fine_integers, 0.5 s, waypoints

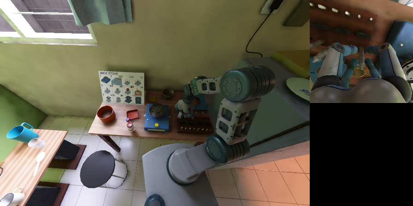R 392 -135 90, 1 0 -100, 74 67 1, 37, tips 0 -28 158, 29 0 158, 0 29 158, -28 0 157. Base. Head -11 52. Camera 13 149 774, 60 -12 -79, -19 -98 0
39150,-13468,8967,12743,28675,69,3747,0,-2795,15775,2875,0,15757,0,2852,15770,-2837,0,15741,0,0,0,-1923,9125

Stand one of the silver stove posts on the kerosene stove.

39150,-13468,7567,12770,28668,63,1498,0,-1575,15781,1900,0,15760,0,1703,15774,-1863,0,15744,1,0,2,-1898,9117
